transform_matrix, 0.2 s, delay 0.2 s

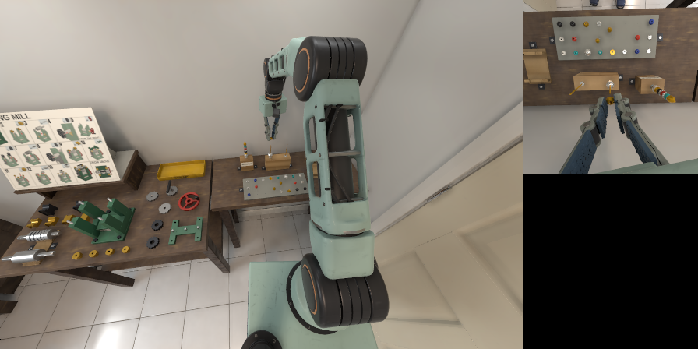R 634 80 215, 1 0 -100, -34 94 0, 15. Base. Camera -5 134 734, 62 -1 -79, -2 -100 0
matrix: -0.939 -0.344 0.006 0.634 -0.344 0.939 0.002 0.080 -0.006 0.000 -1.000 0.215; gripper: 0.015
base: 0.000 0.000 0.000

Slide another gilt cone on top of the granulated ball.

matrix: -0.939 -0.344 0.006 0.631 -0.344 0.939 0.003 0.079 -0.007 0.001 -1.000 0.205; gripper: 0.011
